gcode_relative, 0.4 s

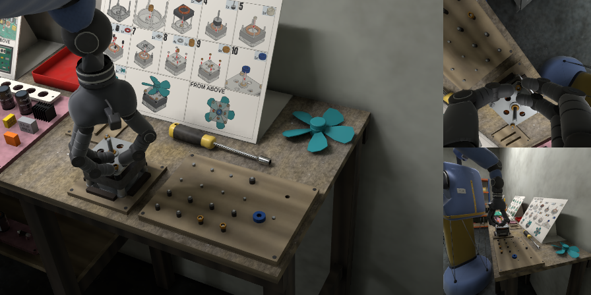R 624 -41 67, 0 -1 -100, -96 -27 1, 7, tips 0 -17 159, 15 16 161, -15 9 157. Camera 787 -917 766, 2 79 -62, 99 -9 -7

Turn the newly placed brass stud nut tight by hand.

G91 G1 X5.7 Y-3.3 Z-0.2 A0.4 B0.3 C40.8 S9.0
M100 (middle) 0.0 1.3 1.0
